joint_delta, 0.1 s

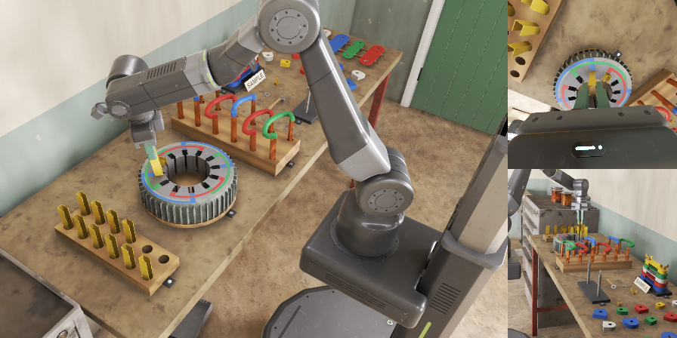R joints -29 40 74 -8 70 -13, 571 181 164, -1 -15 -99, 71 -70 10, 13. Torso joints 431. Base. Camera -65 776 891, 37 -64 -67, -84 -54 5

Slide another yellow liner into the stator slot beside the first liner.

R510495507519486485497 B500500500
